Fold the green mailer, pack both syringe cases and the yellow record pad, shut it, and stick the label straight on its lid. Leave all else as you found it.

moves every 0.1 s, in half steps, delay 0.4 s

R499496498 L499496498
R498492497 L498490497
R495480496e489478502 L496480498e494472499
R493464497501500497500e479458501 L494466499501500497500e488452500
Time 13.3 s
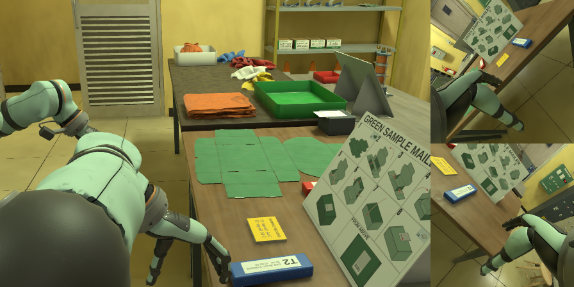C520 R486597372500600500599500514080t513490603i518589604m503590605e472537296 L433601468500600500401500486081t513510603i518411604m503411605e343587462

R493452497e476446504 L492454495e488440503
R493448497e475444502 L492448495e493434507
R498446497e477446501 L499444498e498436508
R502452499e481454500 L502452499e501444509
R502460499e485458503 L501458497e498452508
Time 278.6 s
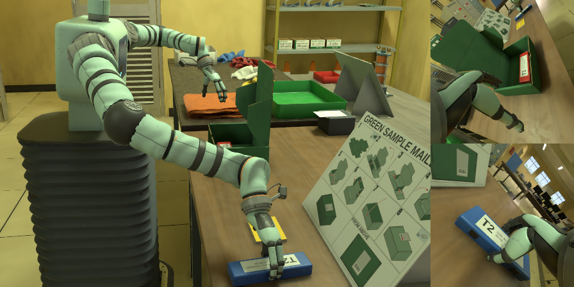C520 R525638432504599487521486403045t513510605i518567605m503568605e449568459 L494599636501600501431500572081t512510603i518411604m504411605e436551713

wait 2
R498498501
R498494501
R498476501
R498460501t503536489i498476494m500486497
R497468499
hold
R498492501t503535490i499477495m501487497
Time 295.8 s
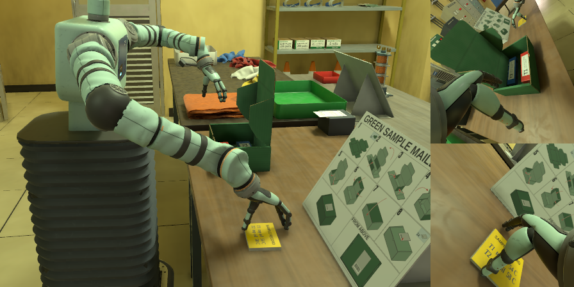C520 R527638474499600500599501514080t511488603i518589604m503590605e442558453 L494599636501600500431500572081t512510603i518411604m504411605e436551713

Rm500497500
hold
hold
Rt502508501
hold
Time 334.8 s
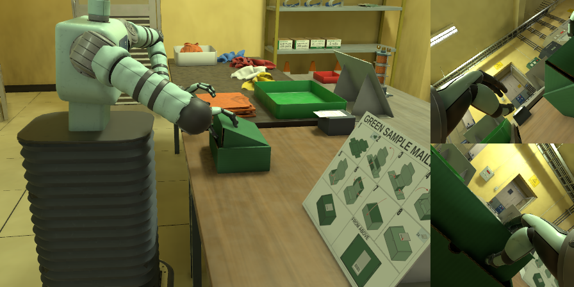C520 R504612577552585506585448510059t512503604i518576605m503576605e482577501 L492605649585549479453587512026t513480604i518442605m503441605e429555715

R491498497498500523500
R491500497498500523500t500495500i500506500m500505500
R492504498498500518500m500504500
R492512498
R493518497499500503500m501501500
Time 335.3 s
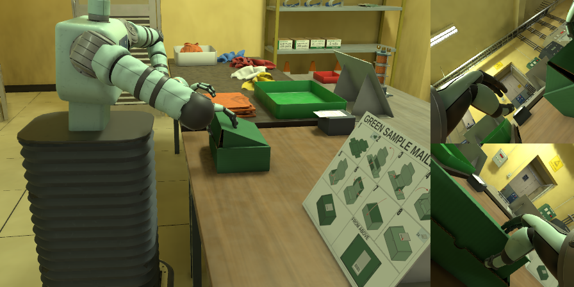C520 R502611577531595503594469511071t512498604i518582605m503582605e484574501 L492605649585549479453587512026t513480604i518442605m503441605e429555715

R493520497i500499500
R493520497i500498500m501499500
R494520499m500498500
R494520499i500498501m500497500
R495522496i500498501e499502498
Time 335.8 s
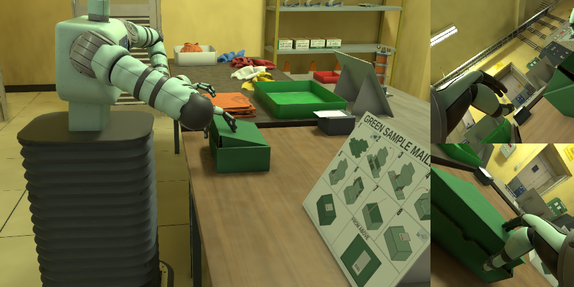C520 R500615577521598502597479511080t512494604i518587605m503587605e484574500 L492605649585549479453587512026t513480604i518442605m503441605e429555715

R496518498m500496501
Ri500497501
hold
Ri500498500m500496500
hold
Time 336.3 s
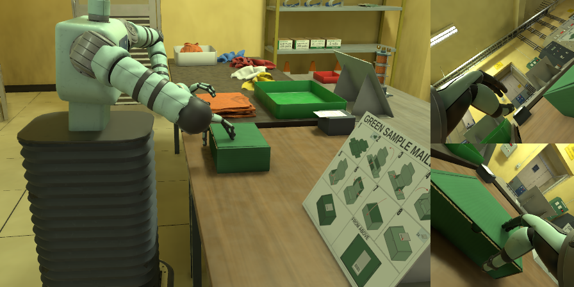C520 R499621577521598502597479511079t512494604i518586605m504587605e482576500 L492605649585549479453587512026t513480604i518442605m503441605e429555715

hold
Rm500496501
R498486497 L512498490503494505500
R498460497 L542500470509484513500
R504438495501496504500i500501500m500501500 L564502456513476520500
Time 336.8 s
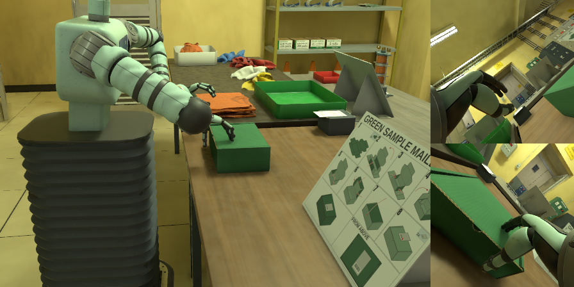C520 R499621577521598502597479511077t512494604i518584605m504585605e482577500 L492605649585549479453587512026t513480604i518442605m503441605e429555715

R515428490498486516500e520432475 L569504453514472525500e571538463
R524428482495478525500 L566504455513472527500e576534455
R530434476495472529500 L560500456512476530500
R531442470494466528500m500501500 L551492462510480537500
R530450466492462524500 L541484468508486542500
